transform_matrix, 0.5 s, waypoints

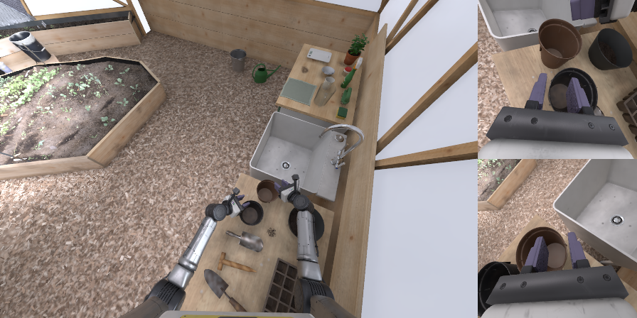R 478 -218 170, 71 41 -57, 41 -90 -14, 36. L 385 -22 175, 38 -73 -57, -83 -54 14, 36. Base. Head 1 64. Camera 222 1 1005, 44 1 -90, 2 -100 0
right matrix: 0.572 0.410 0.711 0.478 0.136 -0.902 0.410 -0.218 0.809 -0.138 -0.572 0.170; gripper: 0.036
left matrix: 0.408 -0.829 0.382 0.385 -0.419 -0.542 -0.729 -0.022 0.811 0.137 -0.568 0.175; gripper: 0.036
base: 0.000 0.000 0.000
head: 0.015 1.116

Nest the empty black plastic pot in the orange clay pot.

right matrix: 0.573 0.409 0.711 0.492 0.138 -0.902 0.408 -0.212 0.808 -0.136 -0.573 0.122; gripper: 0.022
left matrix: 0.409 -0.829 0.381 0.394 -0.413 -0.540 -0.733 -0.037 0.814 0.142 -0.563 0.127; gripper: 0.022
head: 0.017 1.113
